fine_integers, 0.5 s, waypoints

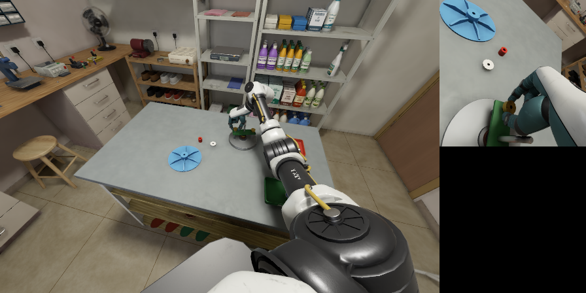R 561 -472 928, 0 0 -100, 72 69 0, 8, tips 14 30 124, 16 62 126, 7 44 63, -10 43 56, -22 42 51. Base. Head -33 45. Camera 76 -50 1460, 57 -38 -73, -54 -84 1
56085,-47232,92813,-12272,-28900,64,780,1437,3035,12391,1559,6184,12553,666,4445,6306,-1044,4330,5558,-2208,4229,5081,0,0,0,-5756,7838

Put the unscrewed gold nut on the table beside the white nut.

55183,-44087,100476,-13476,-28382,79,0,1658,4693,11850,1845,4408,11909,664,4451,6303,-1067,4365,5536,-2141,4147,5146,11,5,2,-5751,7836
